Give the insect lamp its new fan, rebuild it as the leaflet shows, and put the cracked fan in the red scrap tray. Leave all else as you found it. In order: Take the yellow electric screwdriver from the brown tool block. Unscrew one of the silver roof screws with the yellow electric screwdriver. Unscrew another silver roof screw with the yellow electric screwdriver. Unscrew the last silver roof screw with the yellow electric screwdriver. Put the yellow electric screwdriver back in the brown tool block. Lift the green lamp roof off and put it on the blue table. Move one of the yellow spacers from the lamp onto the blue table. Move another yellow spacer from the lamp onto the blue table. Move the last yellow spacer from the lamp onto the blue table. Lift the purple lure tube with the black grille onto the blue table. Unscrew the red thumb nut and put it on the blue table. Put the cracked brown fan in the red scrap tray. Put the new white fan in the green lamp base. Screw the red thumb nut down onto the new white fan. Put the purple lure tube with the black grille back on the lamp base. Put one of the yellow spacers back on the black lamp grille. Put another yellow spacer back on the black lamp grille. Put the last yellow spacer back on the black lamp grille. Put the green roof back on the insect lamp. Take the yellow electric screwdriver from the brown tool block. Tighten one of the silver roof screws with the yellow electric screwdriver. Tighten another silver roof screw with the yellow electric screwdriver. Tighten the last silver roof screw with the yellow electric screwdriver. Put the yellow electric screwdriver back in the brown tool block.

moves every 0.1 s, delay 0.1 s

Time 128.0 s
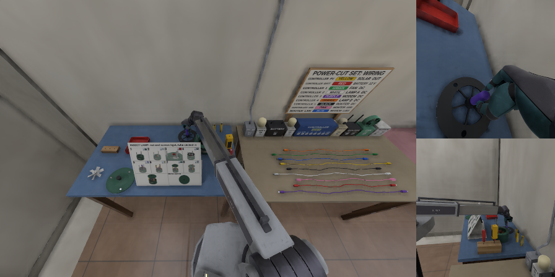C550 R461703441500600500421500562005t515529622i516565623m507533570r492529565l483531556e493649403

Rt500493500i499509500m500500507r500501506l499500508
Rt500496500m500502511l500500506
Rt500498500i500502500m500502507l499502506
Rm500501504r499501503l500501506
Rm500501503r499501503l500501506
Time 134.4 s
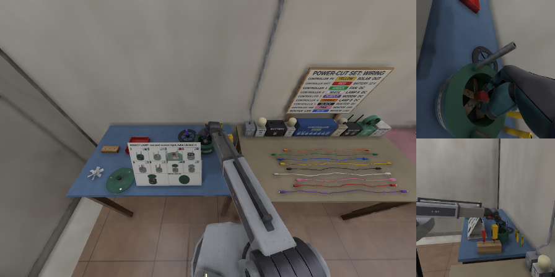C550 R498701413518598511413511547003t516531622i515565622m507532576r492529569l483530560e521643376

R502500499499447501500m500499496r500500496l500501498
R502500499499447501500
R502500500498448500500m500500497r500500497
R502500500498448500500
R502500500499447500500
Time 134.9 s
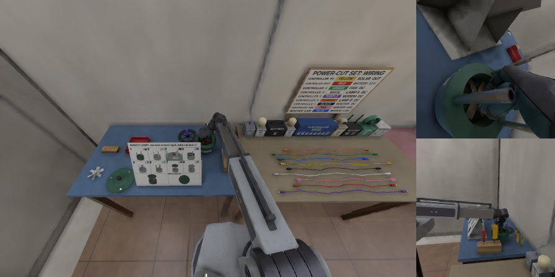C550 R498701413503598521408511463002t516531622i516564622m507531572r492529565l483531557e524644392

R502500500499447499500
R502500501499451499500
R502500501498469499500
R501500500
hold
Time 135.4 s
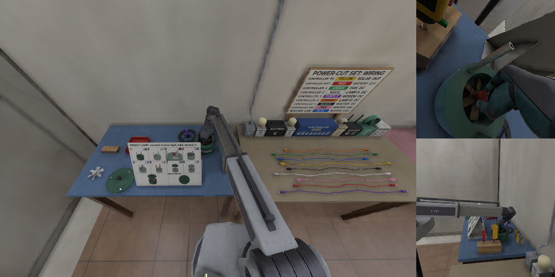C550 R498701413486598516466510406002t516531622i516564622m507532571r492528565l483531557e516644408

R501500500500500499500
Rt500514495i502487497m500501499
Rt500505499i501495499m500500499r500500499
Rt500499500i500501500m500500501r500500501
Rm500499501r499500500
Rt500499500r500500499
Ri500501500r500500499
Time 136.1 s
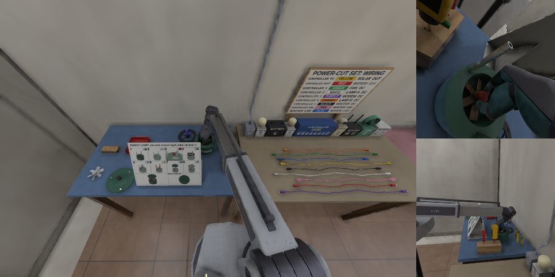C550 R498701413487598515468510406006t516528622i516566623m507531571r492528565l483531557e515644409

Rt500497500i500503500
Rt500491499i500508500m500501503r500500503l500500504
Rt499492499i500508500m499503510r500501506l500500505
Rt499495500l500501509
R501500500500503500500i499501500m500501505l500500505
R500500500500521500500m500501503r499501503
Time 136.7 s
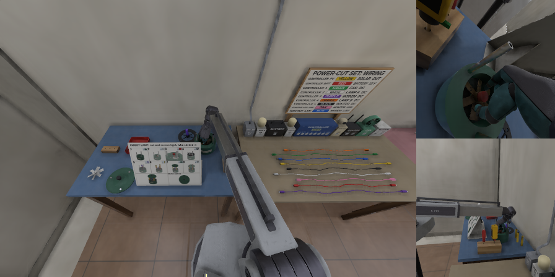C550 R498701413487598515467510406019t516520622i516575623m506534580r492529571l483531563e515644409

R499499499500541500500m500501503r499501503l500500502
R499499499501551500500m500503505r499501503l500501502
R499500499501553501500m500501503r500501503l500501502
R500500500501553501500m500501503r500501503l500501502
R500500500501553501500l500501505
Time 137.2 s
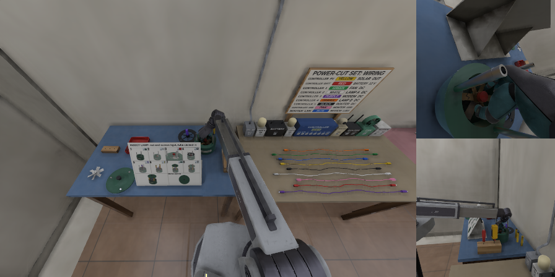C550 R498701413502598520411511457020t516520622i515574623m507536585r491531576l482532566e523644397

R499500500501553501500m500501502
R499499501501553500500l500500502
R500499501501552500500l500500501
R499499501502552500500
R500500501502553500500
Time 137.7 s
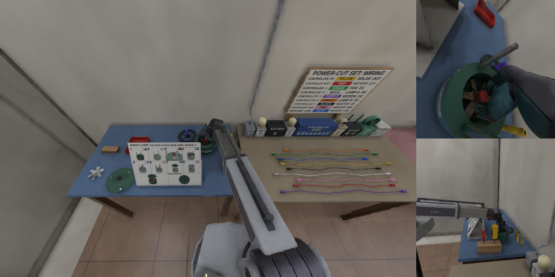C550 R499701413518598508414511549020t516520622i515574623m507536587r491532578l482532570e521643376

R499500501501553500500
R500499502501552499500
R500499502502549499500t499502500
R500500502502531499500t499506500i500497501
R500500501501512499500
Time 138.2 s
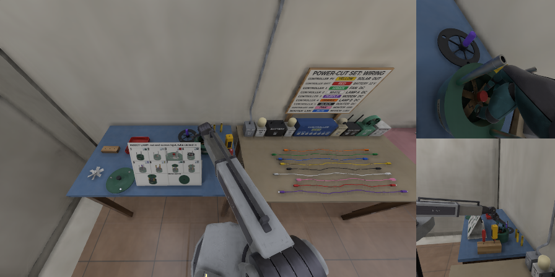C550 R498701414518598491489511599018t515522622i515574623m507536587r491532578l482532570e504643368

Rt500505500i500496500
Rt500505500i500494500
Rt500504500i501492499
Rt500505500
Rt500499500
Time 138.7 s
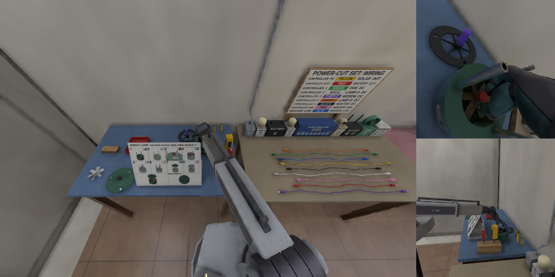C550 R498700414518598491491511599008t515528623i515566623m507537587r491532578l482532570e503643368

Rt500504499i500499500
Rt501509497i501494499m500499497r500499497l501500498
Rt502514495i502490498m500498496r500499496l501499496
Rt501512496m500498496r500499496l502499496
R500500500500496500500t501512496i501490498m500498496r500499496l502499496
R500501499500478500500m500498496r500499496l501500496
R500501499499459500500m500499496r500499496l501499496
R501500499499450500500m500499496r500499496l501499496
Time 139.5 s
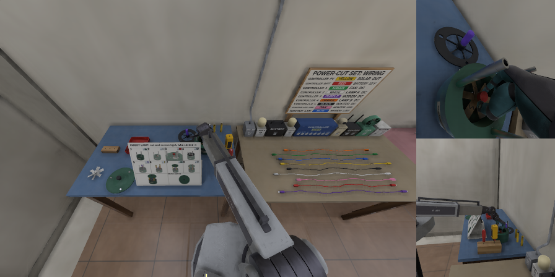C550 R498701413519598494478511597004t514530622i515565623m507534581r492530573l483531564e506643367

R501500499500448501500t502511497m500499496r500499496l501500496
R501501499500447501500m500499496r500499496
R502501499499447501500m500499496r500499496
R502501499499447501500m500499496r500500496l500500499
R502501499499447501500
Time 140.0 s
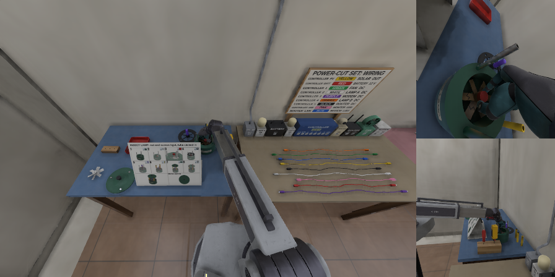C550 R498700413516598514405511529004t515530622i515565623m507532574r492528567l484531558e523643379

R502501499498447501500m500500497r500500497
R502501499498448500500
R502500500498448500500
R502501500498447500500
R503501500499447499500
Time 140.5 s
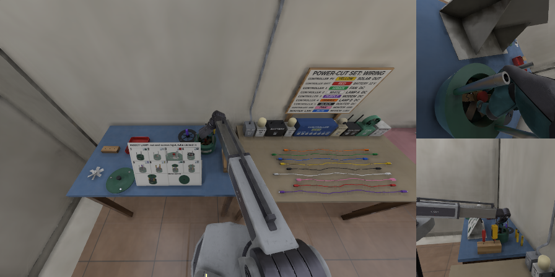C550 R498700413497598521422511438004t515530622i515565622m507532571r492528566l484530557e522644401

R503500500499451499500
R502500501498469499500
hold
R501501500
hold
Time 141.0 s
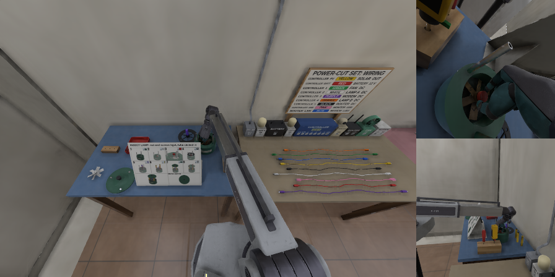C550 R498700413487598515468510406004t515530622i515565623m507532571r492528566l484530557e515644409

R501500500500500500500t501508497i501492498m500500499
Rt500503499i500497499r500500499
Rt500499500i500501500m500500501r500500499l500500499
Rm500500501r499500500l500500499
Rt500499500i500501500r499500500l500500501
Rt500499500i500501500r501500500l500500501
Rt500497500i500503500r501500500
Rt500492500i500507500m500501503r500500503l500500504
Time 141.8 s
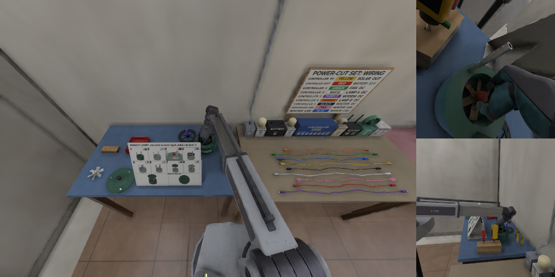C550 R498700413487598515468510406007t515528622i515567622m507532571r492528566l483530557e515644409

Ri500507500r499501505l500501508
Rm499502510r499501505l500500506
R501501500500503500500m500501506l499501509
R500500499500521500500m500501504r500501503
R499500499500541500500m500501503r500501503
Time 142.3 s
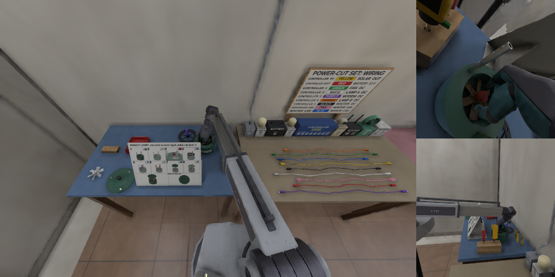C550 R498701413487598515466510406019t515520622i515575623m507534579r491529572l483531564e515644409

R500500499500551500500r500501503
R499500500501553500500m500501503r500501503l501501502
R499499500501553500500m500501503l501501502
R499499500501553501500m500501503
R500500500501553501500m499501503
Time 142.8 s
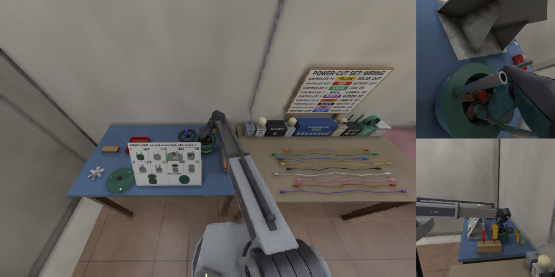C550 R498700413507598518404511475020t515520622i515575623m507535584r492531578l482532570e524644388

R500500500501553500500m500501503
R500499501502553500500m500501502
R499499501502552500500
R499500501502552500500
R499500502501552500500
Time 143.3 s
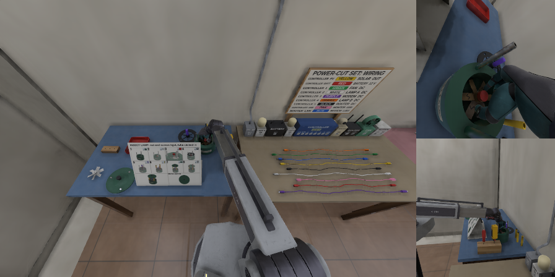C550 R499700413519598507419511558021t515520622i515575623m507536587r492531578l482532570e519643373

R500499502501553499500
R501499502502550499500t500502500
R500499501502531499500t500505500i500497500
R500500501501511499500t500505500
R500501500t500505500
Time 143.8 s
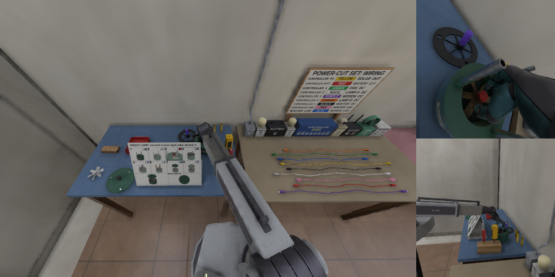C550 R499700414518598491489511599019t515522622i515574623m507536587r492531578l482532570e504643368

Rt500504500i500498500
Rt500504500
Rt500504500i500498500
Rt500504500
Rt500499500
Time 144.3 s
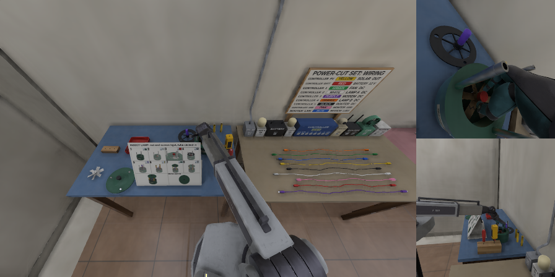C550 R498700413518598491491511599010t515529622i516570623m507536587r492531578l482532570e504643368

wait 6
Rt500501499i499504500
Rt500506498i500499500m500499499r500500498l500500499
Rt500501500i500503500m499500500r499500500l500500501
Rt500499500i500498500
hold
Rt500499500
Rm501500500r500500499
Rt500499500i500498500l501501500
hold
hold
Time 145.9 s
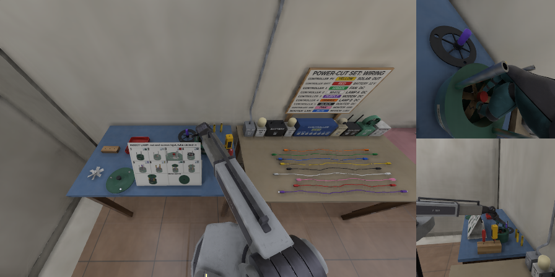C550 R498700414518598491491511599011t515527622i515569623m507536587r491531578l482532570e503643368

Ri499498500
hold
Ri500498500
Ri500496499
hold
R501500500i501500500
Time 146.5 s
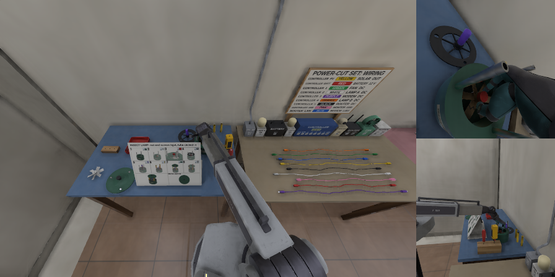C550 R498700414518598491491511599009t515527622i515566623m507536587r491531578l482532570e503643368

Rt501505499i501496500m500499499r500500498l501500499
Rt501510498i501491499m500498496r501499496l501499496
Rt501511497i501488498m500498496l502499496
R501500500500497500500t501511497i502487497m500498496r500499496l502499496
R500500499500479500500t501512497m500498496r500499496l502500496
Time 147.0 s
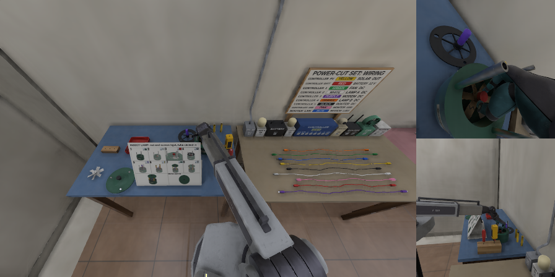C550 R498700414518598491491511599005t515529621i516564622m507535584r492531575l482531567e504643368

R500501498500459500500m500498496r500499496l501499496
R501501498500449500500m500499496r500499496l501499496
R501500499499448501500t501511497m500499496r500499496l501499496
R502500499499448501500t501510497m500499496r500499496
R502501499499447501500m500499496r500499496
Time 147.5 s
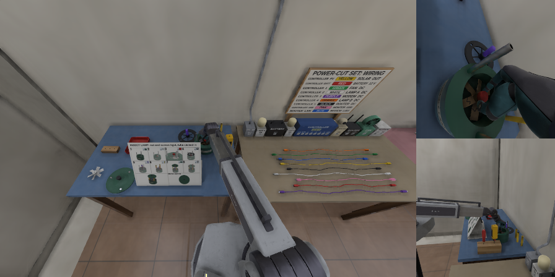C550 R498700413521598505430511571004t515530622i516564623m507532578r492529570l484530560e516643370

R502501499499447501500m500499496r500500496l500501499
R502500499499447501500
R502500499499447501500m500500497r500500496l500501499
R502500500499447501500
R503500500499447500500
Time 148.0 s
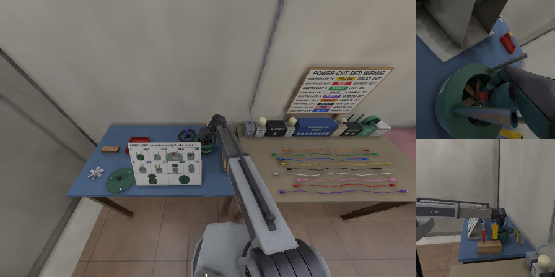C550 R498700413508598520402511482003t515530622i516564622m507531572r492529566l483531557e524644388

R503501500499447500500t501512496m500501498
R503501501498447500500
R502500501498451499500
R502500501499469499500
R501500500499488499500
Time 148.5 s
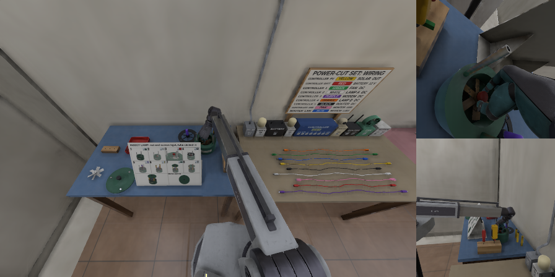C550 R498700413488598517458511410004t515530622i516564622m507532570r492528565l483531557e517644407

R501500500
hold
Rt501509497i501491498
Rt500503499i500497499r500500499
Rt500499500i500501500r500500501
Rr499500500
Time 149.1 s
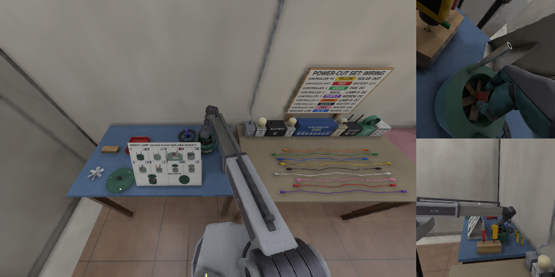C550 R498700413487598515468510406004t515529622i516564622m507533570r492528565l483531557e515644409

Rt500499500r500500499
Rt500499500i500501500r500500499
Rt500497500i500503500
Rt500493500i500508500m500500504r500500503l500500503
Rm500501507r499501505l499500505
Ri499504500m500502512r499501505l499501510
R501500500500503500500i499502500l500501506
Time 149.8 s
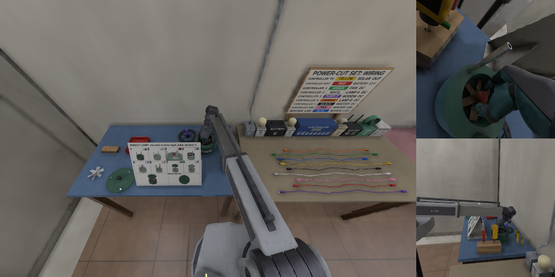C550 R498700413487598515468510406017t515522622i516573623m507533575r492529569l482531560e515644409

R500500500500521500500m500501503r500501503
R499500500501541500500m499501503r500501503l500501502
R500500499501551501500m499501503r500501503
R499500499501553501500r500501503l500501502
R499500500500553501500m500501503r500501503l500500505
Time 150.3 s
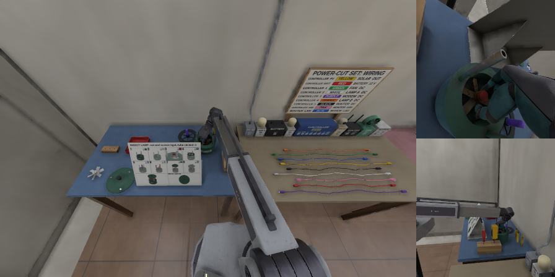C550 R498700413497598520427511432019t515521622i515575623m506535583r492530574l482532566e521644401

R499500500501553501500m500501503
R500499500501553500500
R500499500501553500500m500501501
R499500501501552500500
R499500501502552500500
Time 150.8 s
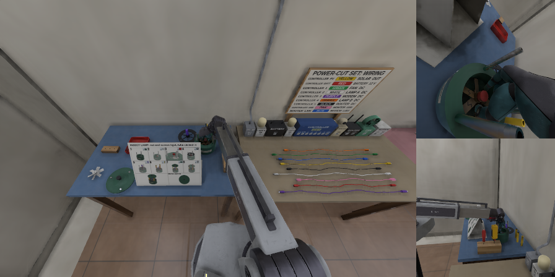C550 R499700413515598513403511523020t515521622i515575623m506536586r492531578l482532570e523643380

R500499501502553500500
R499499501502553500500
R499500502501552499500
R500500502501549499500t500501500i500501500
R501499502502531499500t500505500i500497500
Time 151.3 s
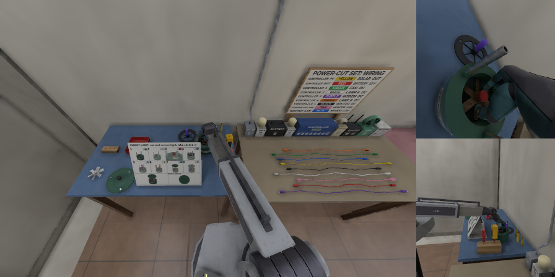C550 R498701413519598495464512593020t515521622i515575623m506536586r492532578l482532570e509643368

R500500501502512499500
Rt500504500
Rt500503500i500497500
R501500500t500503500
Rt500503500
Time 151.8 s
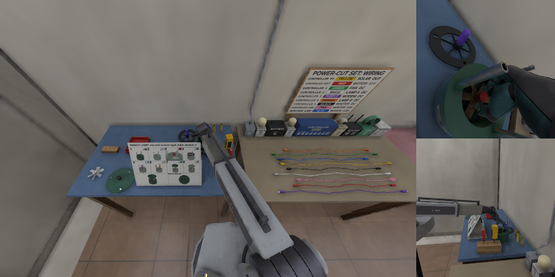C550 R498700414518598492491510599012t515526622i515571623m506536587r492532578l482532570e503643368

Rt500504500i500498500
Rt500504500
Rt500499500i500498500
Ri500498500
Ri500498500
Ri500498500
Ri500497500
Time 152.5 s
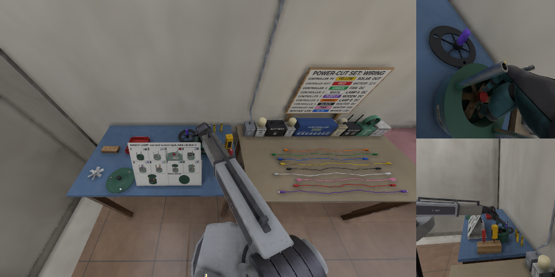C550 R498700414518598492491510599010t515527622i515567623m506536587r492532578l482532570e503643368

Ri500497500
Rt500501500i499500500
Rt500506499i500496500m500500499l501500500
Rt501508498i501494499m500498496r500499496l501500497
R501500499500496500500t501505498i501495499m500498496l502499496
R500500499499478500500t501506499i501494499m500498496r500499496
R500501499499459500500t500505499m500498496r500499496l501499496
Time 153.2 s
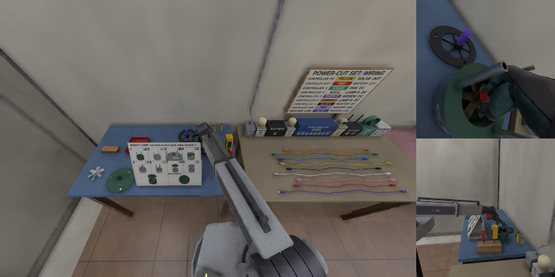C550 R498700414519598492489510599006t515529622i515565623m506535583r492531575l482531568e504643367

R501500499500450501500t500505499i501492499m500499496r500499496l501500497
R501500498500448501500t500507498i501491498m500499496r500499496l501500497
R501501498500447501500t501508498i502489498m501499496r500499496l501500497
R502501499499447501500t501509498i502488498m501499496r500499496l501500497
R502500499499447501500t502510497i502487497m500499496r500499496l501500497
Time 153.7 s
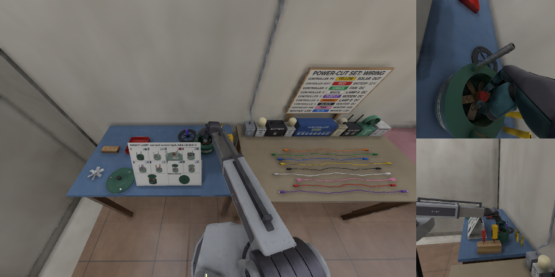C550 R498700413519598509418511556005t514530622i515565623m507533578r492529570l483531562e519643373

R502500499499447501500t502511497i502486497m500499496r500499496l501500497
R502501499499447501500i502487497m500500496r500500496
R503501499499447500500t502512496l500501498
R503500500498447500500
R503500500498448500500m500500498r499500497
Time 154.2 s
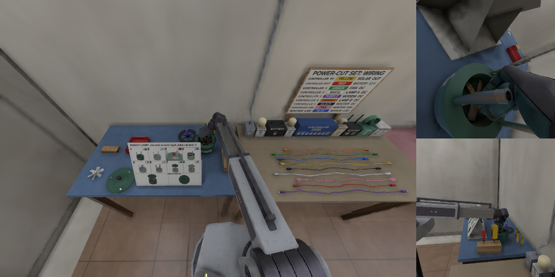C550 R498700413503598521408511463004t515529622i515564622m507532572r492528565l483531558e524644392

R503501501499448499500
R503500501499451499500
R502500501499469499500
hold
hold
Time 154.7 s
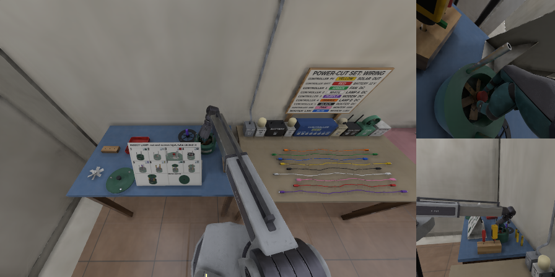C550 R498700413487598516467511406004t515530622i515565623m507532570r492528564l482531557e515644408

R502500500499500500500
hold
hold
Rt501508497i501491498r500500499
Rt500503499i500497499r500500499
Rt500499500i500501500r499500500
